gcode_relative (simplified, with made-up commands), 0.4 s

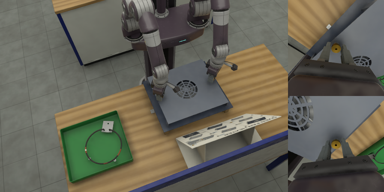R 440 -134 149, -1 0 -100, 83 -55 -1, 35. L 403 164 147, 0 0 -100, 69 -72 0, 35. Base. Camera 1088 -286 1277, -51 5 -86, 22 97 -7

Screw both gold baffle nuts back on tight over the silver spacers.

T1 G91 G1 X0.2 Y0.4 Z0.3 A0.4 B0.1 C50.8 S35.0
T2 G91 G1 X-0.5 Y0.7 Z0.5 A0.5 B0.1 C51.1 S35.0
